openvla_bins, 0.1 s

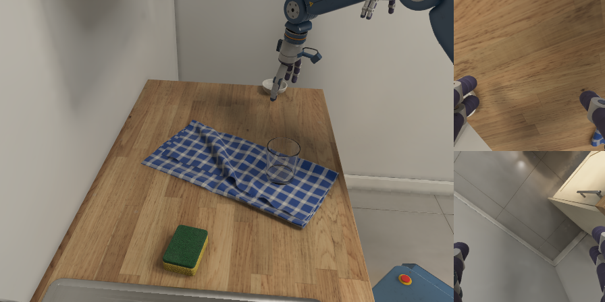R 526 -481 1365, -5 84 54, -79 30 -54, 126, tips 0 -75 146, 12 74 147, -12 74 147. L 164 -190 1156, -12 74 66, -49 54 -69, 109, tips 0 64 146, 12 -63 146, -12 -63 146. Camera 646, 2 -80 -60

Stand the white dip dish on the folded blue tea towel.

128 128 128 128 128 128 255 128 128 128 128 128 128 128 128 128 130 120 141 134 131 140 221 128 128 128 128 128 128 128 128 128
